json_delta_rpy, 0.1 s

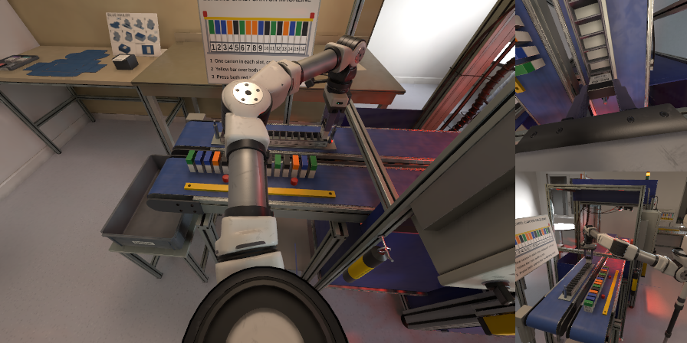R 846 -187 993, -1 0 -100, 100 2 -1, 43. Base. Camera 248 6 1394, 66 5 -75, 8 -100 0

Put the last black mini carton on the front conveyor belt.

{"arm": {"position": {"x": -13.0, "y": 2.2, "z": 6.5}, "grip": 0.34}}
